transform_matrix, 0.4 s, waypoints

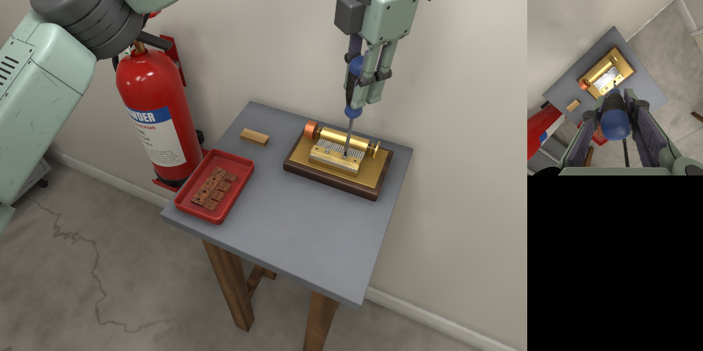R 546 -492 221, 1 0 -100, -89 -45 0, 28. Base. Camera 116 -397 547, 62 8 -78, 7 -100 -5
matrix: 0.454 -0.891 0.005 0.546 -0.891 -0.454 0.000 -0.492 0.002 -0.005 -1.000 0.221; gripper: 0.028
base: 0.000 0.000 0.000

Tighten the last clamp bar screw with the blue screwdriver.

matrix: -0.462 -0.887 0.002 0.547 -0.887 0.462 0.005 -0.490 -0.005 0.000 -1.000 0.218; gripper: 0.000
